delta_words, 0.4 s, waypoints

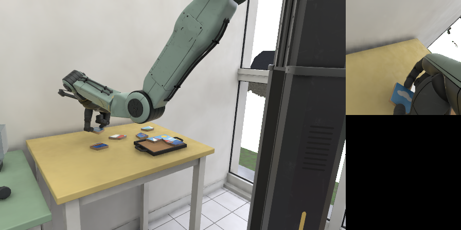R -329 330 999, -1 100 0, 48 0 88, 24, tips 23 26 130, 23 84 131, 8 53 76, -13 51 68. Camera 1138, 1 24 97, 100 -4 0

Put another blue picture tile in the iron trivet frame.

R right 98 up 8 near 19 ccw 28 close 15t501517494i502484494m500500500r500499500
